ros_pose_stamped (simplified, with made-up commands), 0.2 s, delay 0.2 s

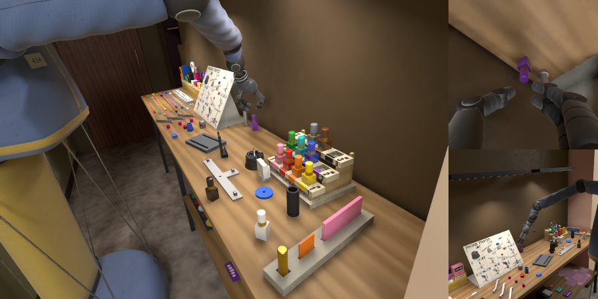R 868 233 939, 29 39 -87, -81 58 0, 31, tips 0 -27 176, 15 26 178, -15 26 178. Base. Camera 639 -932 1323, 5 89 -45, 98 -12 -13
pose: {position: {x: 0.8684, y: 0.2329, z: 0.9389}, orientation: {x: -0.443, y: 0.861, z: 0.113, w: 0.225}}
gripper: {position: 0.0309}
thumb: {thumb_x: 0.0000, thumb_y: -0.0273, thumb_z: 0.1764}
index: {index_x: 0.0152, index_y: 0.0260, index_z: 0.1781}
middle: {middle_x: -0.0152, middle_y: 0.0263, middle_z: 0.1781}
base: {forward: 0.0000, left: 0.0000, turn_left: 0.000}

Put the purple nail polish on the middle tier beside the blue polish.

pose: {position: {x: 0.8691, y: 0.2323, z: 0.9301}, orientation: {x: -0.443, y: 0.860, z: 0.113, w: 0.229}}
gripper: {position: 0.0307}
thumb: {thumb_x: 0.0000, thumb_y: -0.0267, thumb_z: 0.1760}
index: {index_x: 0.0152, index_y: 0.0265, index_z: 0.1780}
middle: {middle_x: -0.0152, middle_y: 0.0264, middle_z: 0.1779}
